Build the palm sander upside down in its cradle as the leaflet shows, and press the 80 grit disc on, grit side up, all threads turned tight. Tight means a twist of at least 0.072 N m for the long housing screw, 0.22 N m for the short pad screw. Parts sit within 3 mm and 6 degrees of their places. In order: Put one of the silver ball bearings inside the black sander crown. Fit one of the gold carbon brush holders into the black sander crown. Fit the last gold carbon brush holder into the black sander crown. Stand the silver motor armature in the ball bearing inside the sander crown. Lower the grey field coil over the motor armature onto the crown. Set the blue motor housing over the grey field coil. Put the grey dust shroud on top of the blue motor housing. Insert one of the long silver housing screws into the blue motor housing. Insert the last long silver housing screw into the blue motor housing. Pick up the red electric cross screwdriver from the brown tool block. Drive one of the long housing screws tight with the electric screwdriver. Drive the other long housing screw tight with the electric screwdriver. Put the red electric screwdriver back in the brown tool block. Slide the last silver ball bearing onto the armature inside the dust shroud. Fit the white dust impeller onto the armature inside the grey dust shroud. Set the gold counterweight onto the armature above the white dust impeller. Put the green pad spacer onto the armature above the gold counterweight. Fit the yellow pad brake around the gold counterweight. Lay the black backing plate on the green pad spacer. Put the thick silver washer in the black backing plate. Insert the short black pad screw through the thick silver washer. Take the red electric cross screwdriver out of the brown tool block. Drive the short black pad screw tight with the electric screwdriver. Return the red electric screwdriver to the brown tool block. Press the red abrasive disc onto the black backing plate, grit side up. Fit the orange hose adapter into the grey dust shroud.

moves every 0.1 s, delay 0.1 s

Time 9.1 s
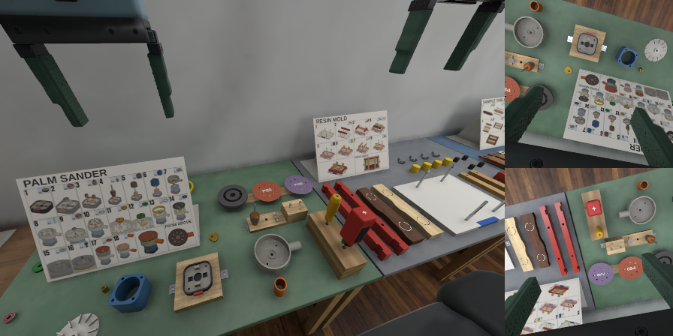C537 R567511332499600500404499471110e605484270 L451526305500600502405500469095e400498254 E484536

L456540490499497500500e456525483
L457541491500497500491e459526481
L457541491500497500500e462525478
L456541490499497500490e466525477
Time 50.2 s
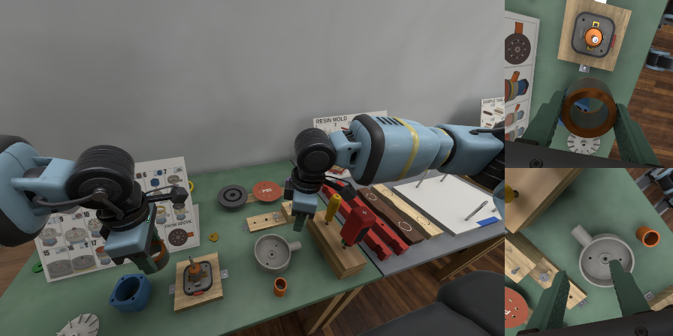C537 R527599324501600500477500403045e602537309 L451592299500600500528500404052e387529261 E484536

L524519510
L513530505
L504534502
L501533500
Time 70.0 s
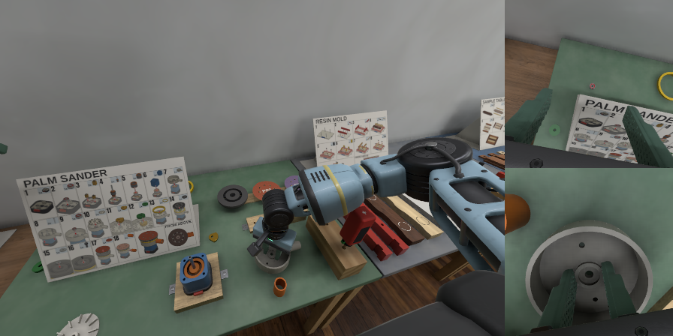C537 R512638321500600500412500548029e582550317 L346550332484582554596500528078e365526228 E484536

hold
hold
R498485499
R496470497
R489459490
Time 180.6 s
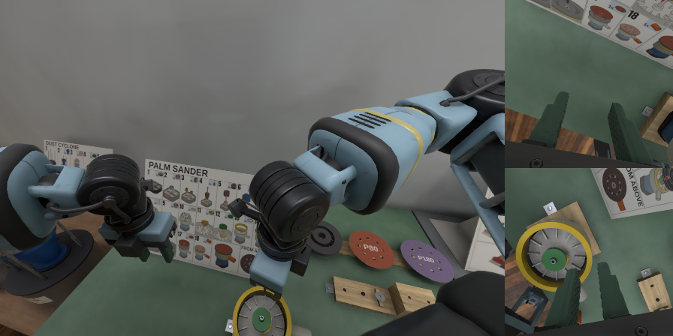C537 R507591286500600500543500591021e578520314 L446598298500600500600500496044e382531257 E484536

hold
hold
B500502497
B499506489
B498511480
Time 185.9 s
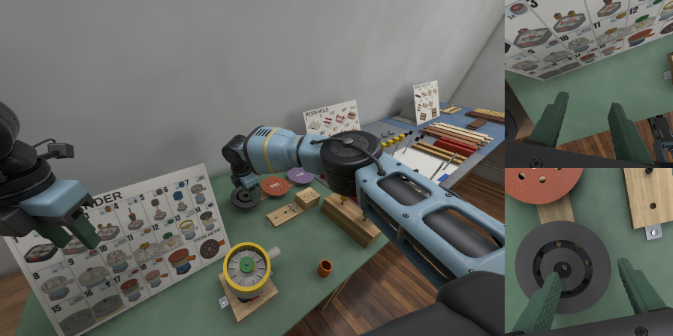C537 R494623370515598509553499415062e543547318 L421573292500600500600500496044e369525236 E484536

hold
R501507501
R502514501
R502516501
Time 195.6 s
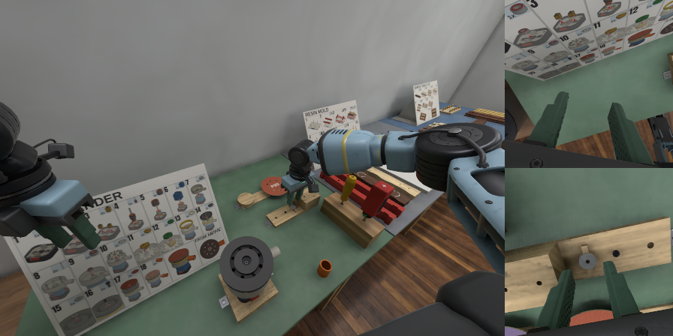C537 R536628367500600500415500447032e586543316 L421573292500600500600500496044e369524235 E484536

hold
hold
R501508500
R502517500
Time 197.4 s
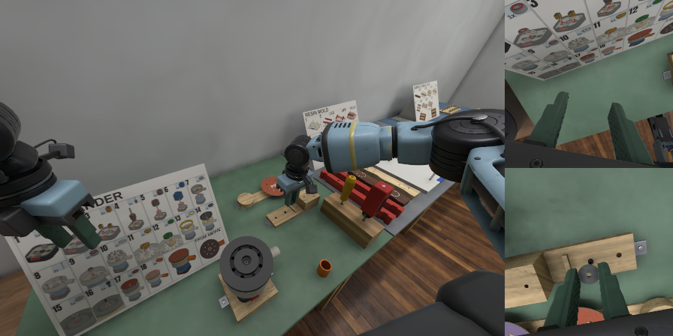C537 R527616354500600501415500447021e589533314 L421574292500600500600500496044e369524236 E484536

R470475454e492478498
R469475453
R469476452
R469476454
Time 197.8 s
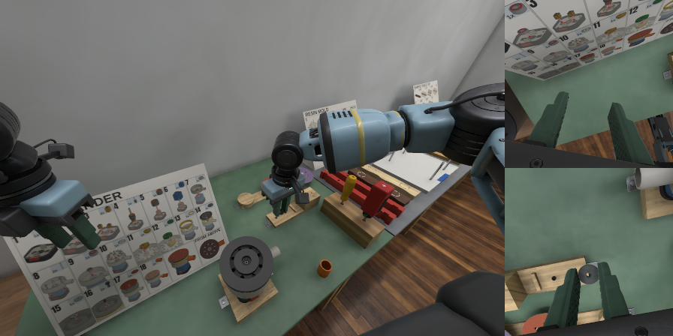C537 R515604332500600500415500447021e584523313 L422573292500600500600500496044e369524235 E484536

R469477454
R469479454500500500500e475480499
R470484454e470480498
R474497461
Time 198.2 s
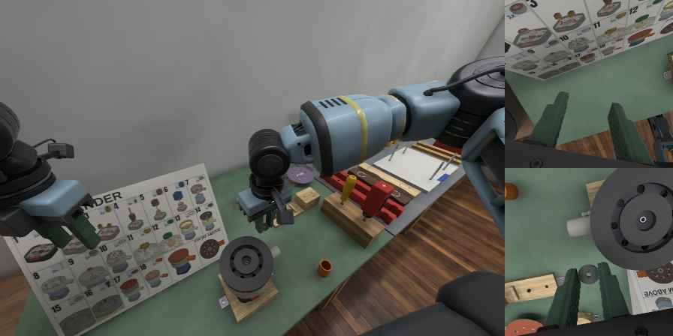C537 R501595312500600501415500447021e573515313 L421573292500600500600500496044e369524236 E484536

R480511469
R488519482
R495524491
R498516497
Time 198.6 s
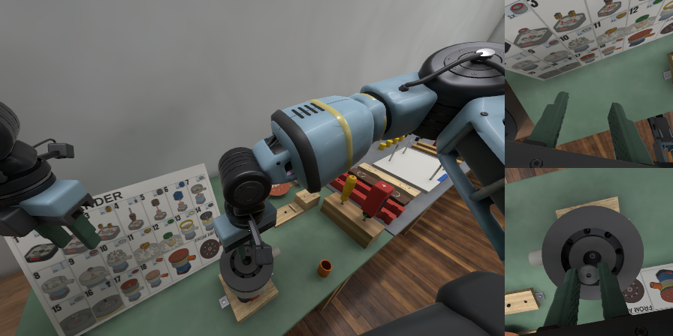C537 R494600300500600500415500447021e564517314 L422573292500600500600500496044e369524235 E484536

hold
hold
hold
R500502501
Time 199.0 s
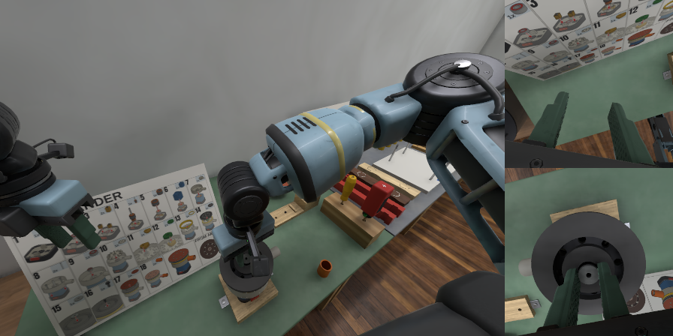C537 R493602300500600500415500447021e563518315 L421573292500600500600500496044e369524235 E484536

R500503501
R500504501
R500503501
R500502500
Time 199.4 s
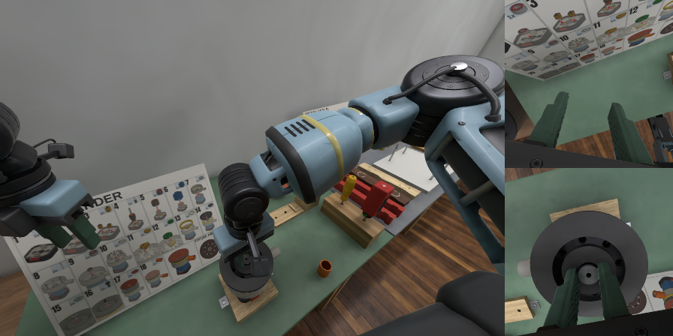C537 R493604300500600500415500447021e563519315 L421573292500600500600500496044e369524235 E484536

R500501500
hold
hold
R500500500500500500510
R500500500500500500506
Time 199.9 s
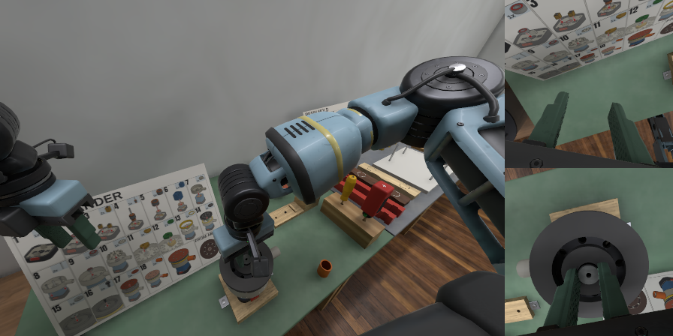C537 R493604300500600500415500447028e563519315 L421573292500600500600500496044e369524235 E484536

hold
hold
R501493501
R502480504e508488495
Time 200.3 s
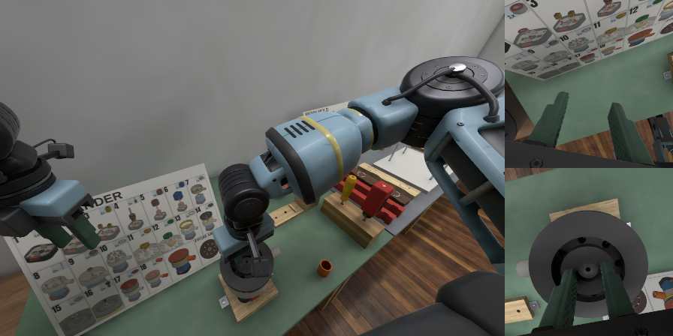C537 R494603300500600500415500447027e564519315 L421573292500600500600500496044e369524235 E484536

R507475512e515487494
R514480524e523492495
R521493535500501500497
R526506546
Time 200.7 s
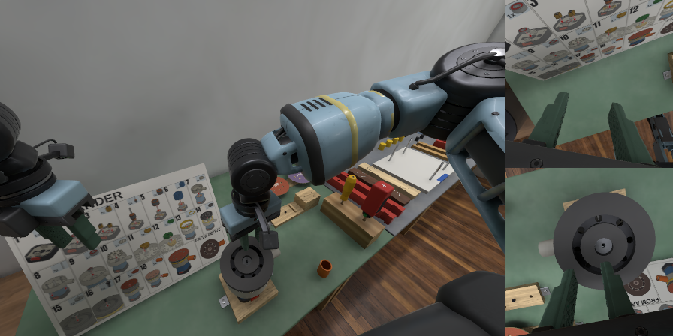C537 R499595310500600500415500447024e573516313 L421573292500600500600500496044e369524236 E484536

R529517551
R530519552
R530520551500500500497e518518501
R530521552e513516501
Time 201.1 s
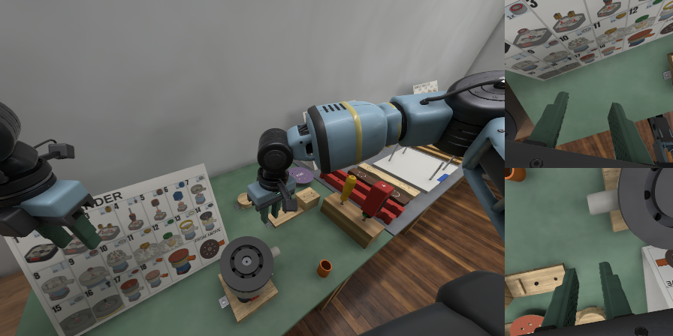C537 R512603333499600500415499447021e583524314 L421573292500600500600500496044e369524235 E484536

R529522552
R528523550
R526530546
R521538538
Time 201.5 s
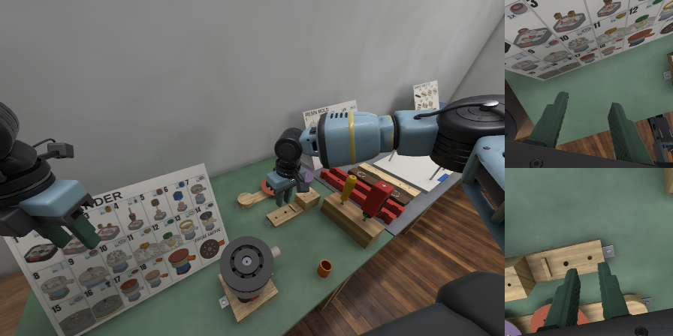C537 R524614355500600500415499448021e586534315 L421573292500600500600500496044e369524235 E484536

R513540526e490522506
R506535513
R501523505
R500511501
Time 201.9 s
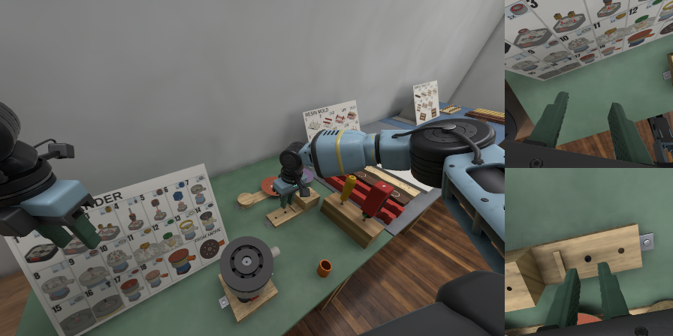C537 R529629362500600500415500448021e583542317 L421574292500600500600500496044e369524236 E484536

R499502500
R499500499
hold
hold
R500509500
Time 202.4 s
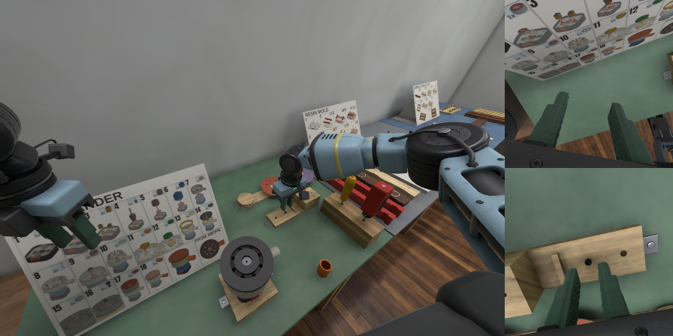C537 R528630362500600500415500448021e583543317 L421574292500600500600500496044e369524236 E484536

R501517500
R501519500
R500515501500499500479
R500509500
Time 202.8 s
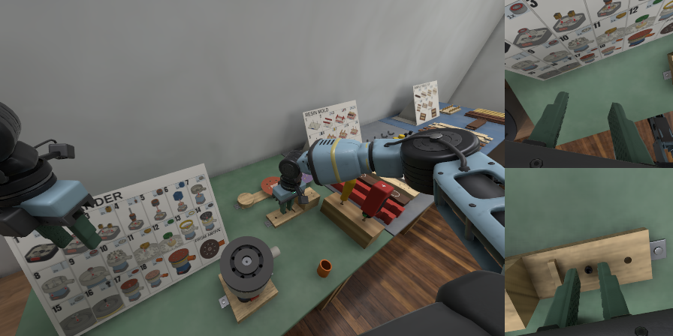C537 R529636362500600500415500448021e581547318 L421574292500600500600500496044e369524235 E484536

hold
R500500500
hold
hold
R500489500
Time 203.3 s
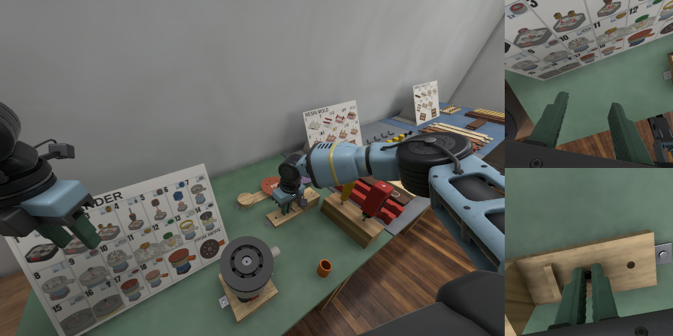C537 R528638362500600500415500447008e581547318 L421574292500600500600500496044e369524236 E484536

R499477498e504484499
R495465492
R491460483
R484458473
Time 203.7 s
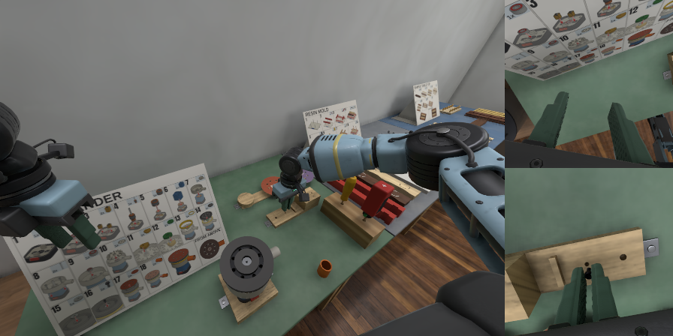C537 R527626360500600500415500447008e584538316 L422573292500600500600500496044e369524235 E484536

R479463463e503474495
R476468457e498475496
R474472454499501499500e494478497
R473474453e491481498
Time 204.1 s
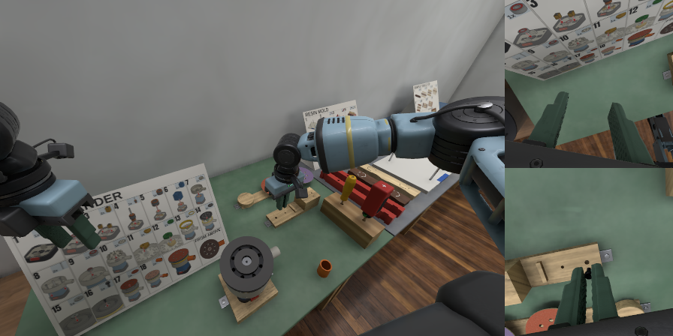C537 R518610343500600501415500447008e584528314 L421573292500600500600500496044e369524236 E484536

R473473453500500500500e490479497
R473474453e486478498
R472474453
R473478452
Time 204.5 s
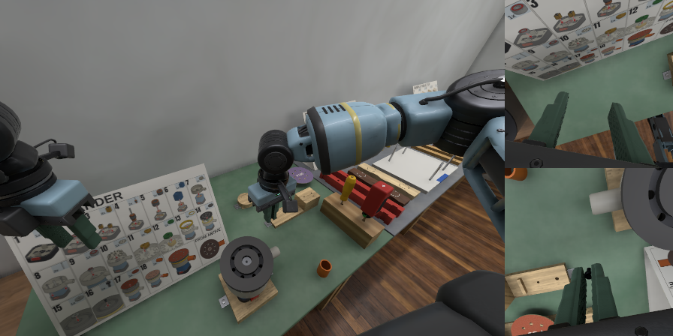C537 R506599322500600501415500447008e578519313 L421574292500600500600500496044e369524236 E484536

R473480454 L500499500
R477495461
R482509469e475496501
R489520482e481503503
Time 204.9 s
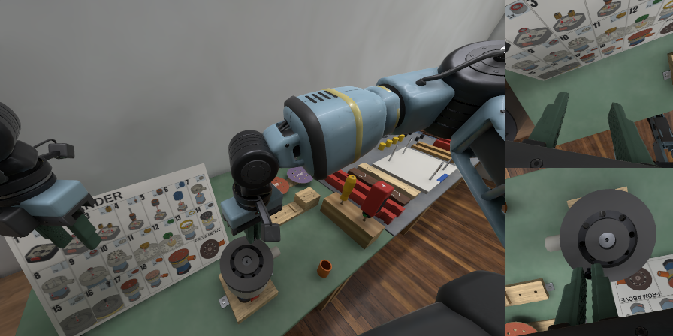C537 R495593303500600500415500447008e567514313 L422573292500600500600500496044e369524236 E484536

R495523492e489507504
R499515497e495507503
hold
R500500500
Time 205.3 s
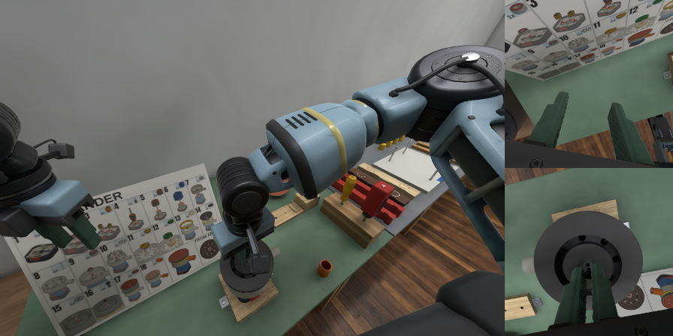C537 R494601299500600500415500447008e564516314 L422573292500600500600500496044e369524235 E484536

hold
hold
R500502501
R500504501
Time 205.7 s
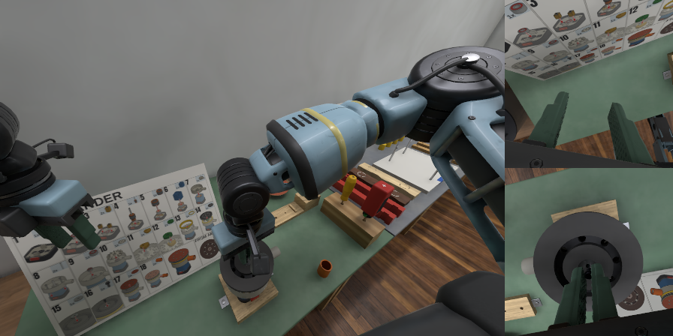C537 R494601299500600500415500447008e564517314 L422573292500600500600500496044e369524235 E484536

R500505500
R501505500
R501505500
R500504500
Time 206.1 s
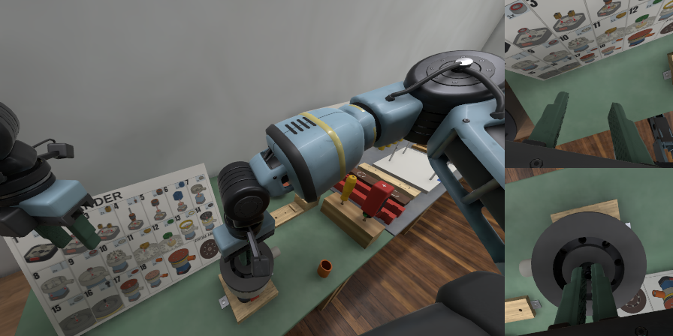C537 R494603299500600500415500447008e563518314 L422573292500600500600500496044e369524235 E484536

R500503500
R500501500
hold
hold
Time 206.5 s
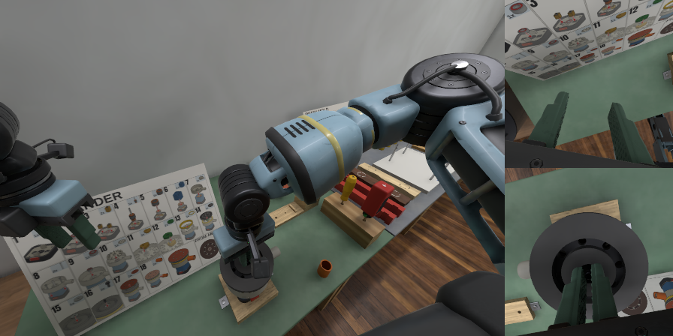C537 R494604299500600500415500447008e563518315 L422573292500600500600500496044e369524235 E484536

R500500500500500500510
R500500500500500500509
hold
hold
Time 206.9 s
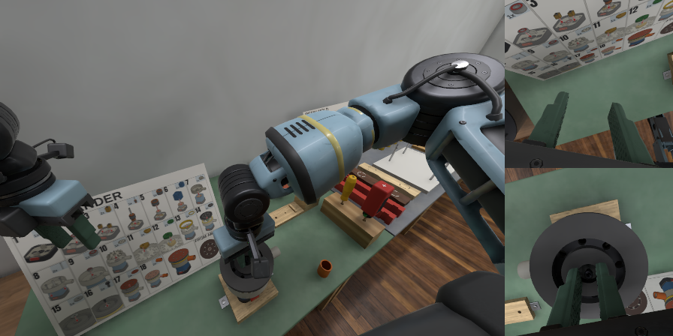C537 R494604299500600500415500447017e563518315 L422573292500600500600500496044e369524235 E484536

R501498500
R505490502
R512483505500500500505
R526481511
R540482518500500500512e548494490
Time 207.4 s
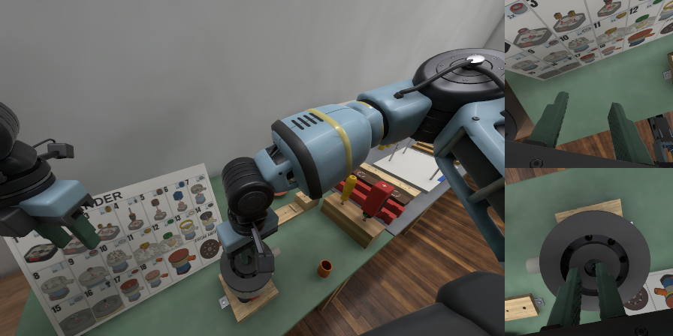C537 R498599301500600500415500447022e572516313 L422573292500600500600500496044e369524235 E484536

R548484521e555497486
R552485523500500500509e557502482
R552487523e555508480
R552486523500501499508e552509477
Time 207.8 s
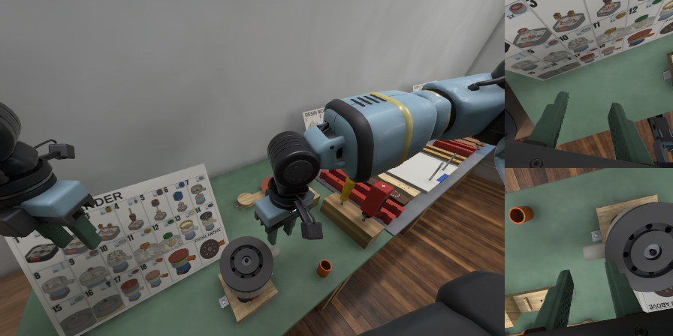C537 R519592311499600500415500447038e596517306 L421574292500600500600500496044e369524235 E484536

R552486524e548510475
R552487524500500500509e543511473
R552487524
R552486524500500499503
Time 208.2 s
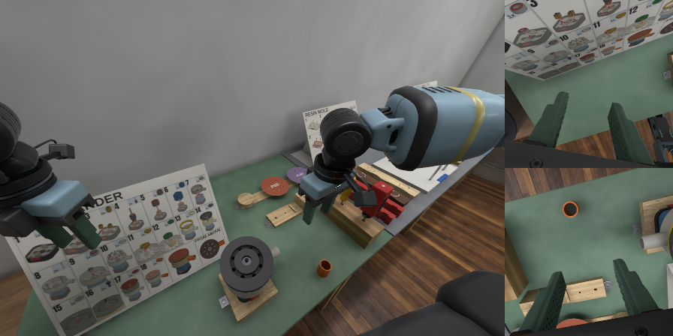C537 R542586322499600500415499448055e616523294 L421574292500600500600500496044e369524236 E484536

R552486525
R553487525
R553487524
R552487525
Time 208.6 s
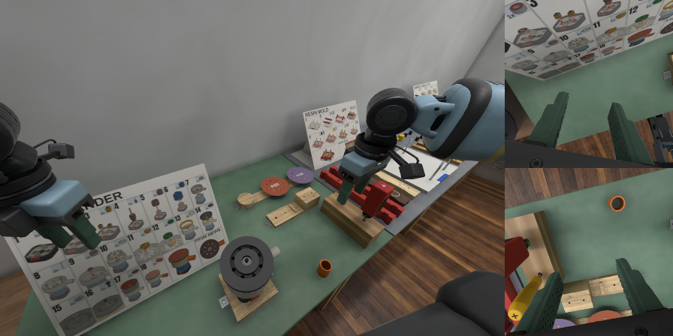C537 R565580333499600500415500448058e627530285 L421573292500600500600500496044e369524235 E484536

R551491524
R547497522
R535504517
R521509511
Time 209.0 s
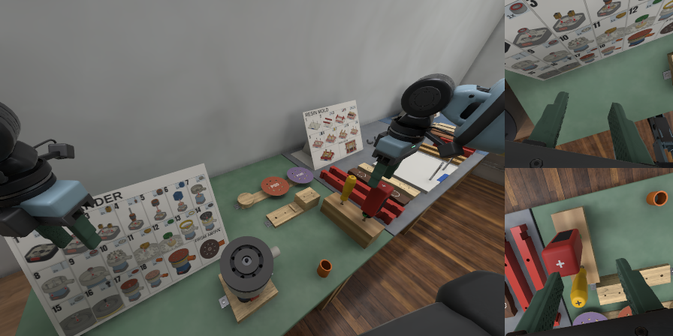C537 R586578343500600500415500448058e631535281 L421573292500600500600500496044e369524235 E484536

R509507505
hold
R499500500500500500500
hold
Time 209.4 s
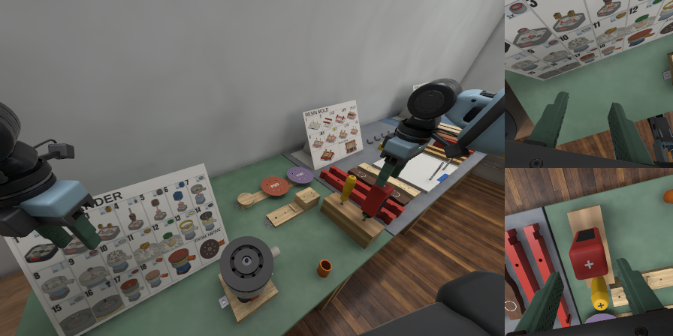C537 R590580344500600500415500448058e632536280 L422574292500600500600500496044e369524236 E484536

R500502500
R500511499
R500522498
R500532498
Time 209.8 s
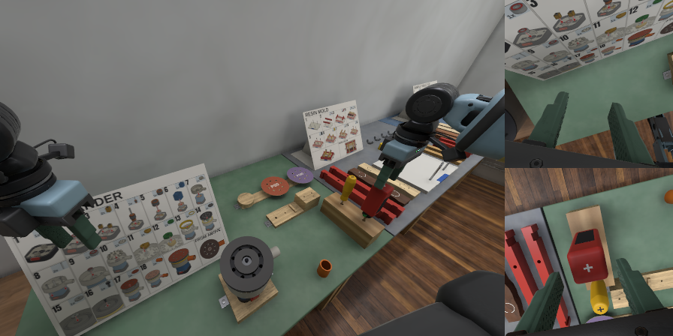C537 R590585344500600500415500448058e632537280 L422574292500600500600500496044e369524236 E484536

R500537499
R500537500
R500533500
R500526500
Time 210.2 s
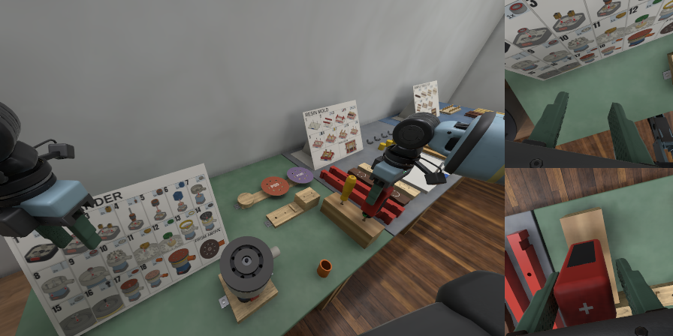C537 R590601344500600500415500448058e633541280 L422573292500600500600500496044e369524235 E484536

R500518500500500500470
R500508500
hold
R500500500
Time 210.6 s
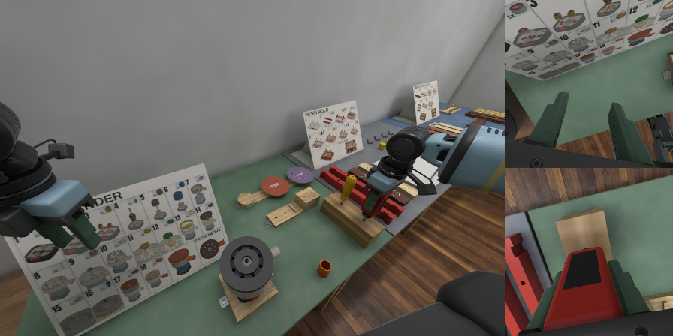C537 R590605344501600500415501448042e633542280 L421573292500600500600500496044e369524235 E484536

hold
hold
R499487500
R499473500
R499463499
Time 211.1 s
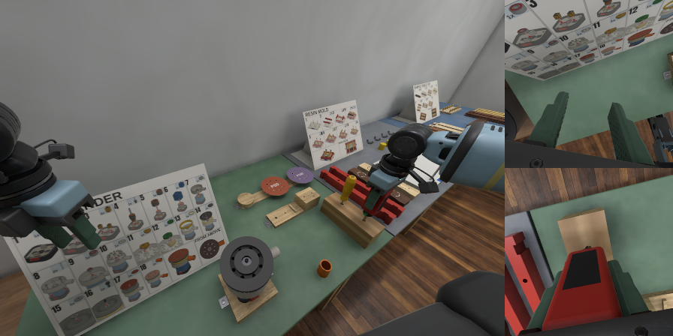C537 R590600344501600500415501448042e633541280 L421573292500600500600500496044e369524235 E484536

R499459499
R497459498e497489501
R492461497e495487503
R480464492e495487505
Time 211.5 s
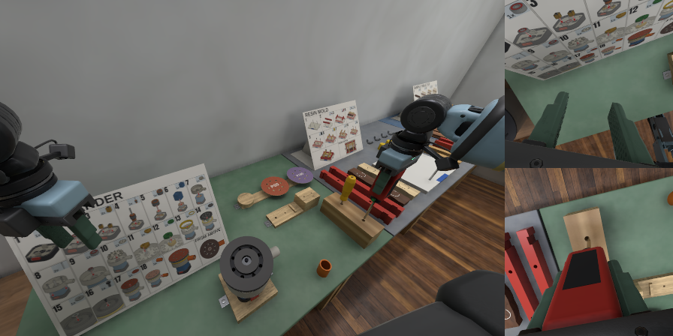C537 R588583343500600500415500448042e632537280 L421574292500600500600500496044e369524236 E484536

R468470485e493486507
R456474481
R450482478
R446488476
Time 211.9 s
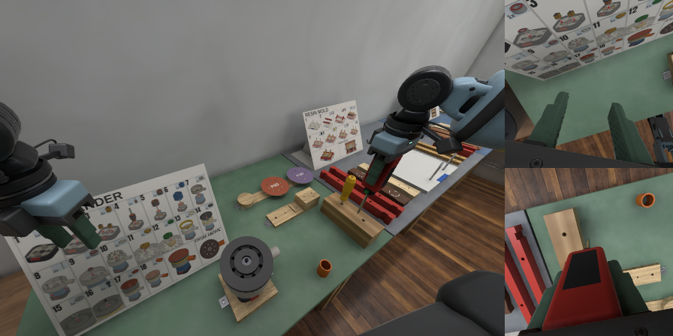C537 R571572335500600500415500448042e627530285 L421574292500600500600500496044e369524236 E484536

R445490476e480478517
R445491476
R445491476
R445492476500501501500
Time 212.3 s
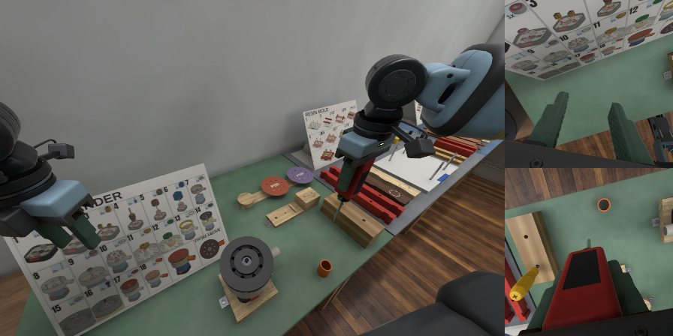C537 R547568324500600500415500448042e617521293 L422573292500600500600500496044e369524235 E484536

R445492476e464475519
R445492476e460473517
R445491476e455475516
R444492477e451476514
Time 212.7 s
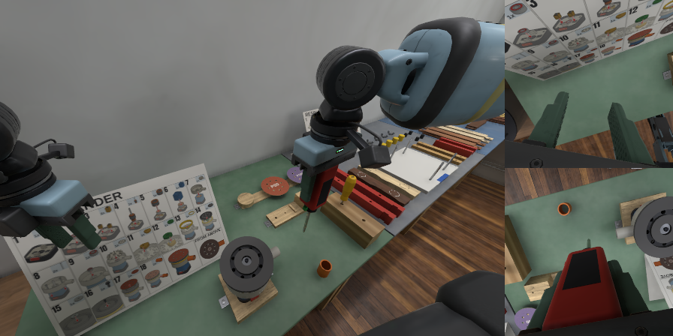C537 R523564313500600500414500448042e599510301 L422573292500600500600500496044e369524235 E484536

R444493477
R445496477
R449500478
R461507484
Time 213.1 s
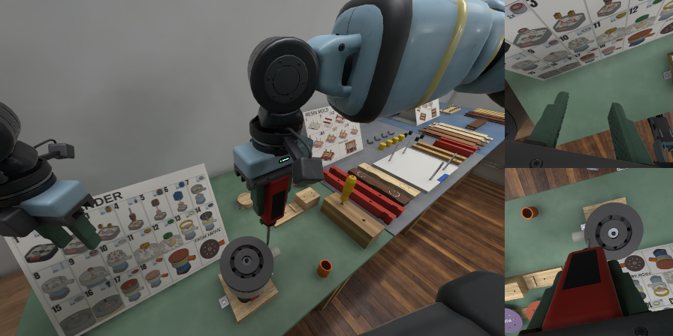C537 R500563302500600500415500448042e577502305 L422573292500600500600500496044e369524235 E484536

R476511491e473498503
R489508496
R497502499
R500500500501500500500
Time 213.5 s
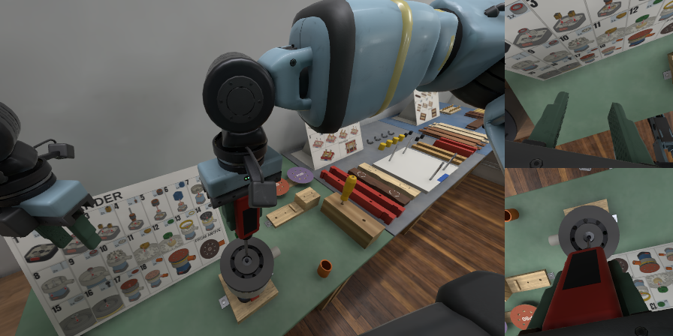C537 R493566299500600499414499448042e570502306 L422573292500600500600500496044e369524235 E484536

hold
hold
R500503500
R500507500
